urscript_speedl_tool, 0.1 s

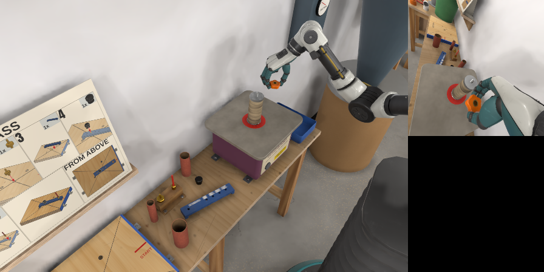R 255 751 1007, -1 100 0, -99 -1 -15, 33, tips 15 23 124, 24 71 125, 6 70 125, -10 42 56, -22 42 51. Base. Camera 1099, -2 72 70, 100 2 0

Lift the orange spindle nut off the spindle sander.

speedl(in_tool([-0.020, -0.048, 0.177, 0.00, 0.00, 0.60]), a=5)
rq_move(209)
set_thumb([0.000, 0.000, 0.000])
set_index([0.000, 0.000, 0.000])
set_middle([0.000, 0.000, 0.000])
set_ring([0.000, 0.000, 0.000])
set_little([0.000, 0.000, 0.000])
set_base([0.000, 0.000, 0.00])
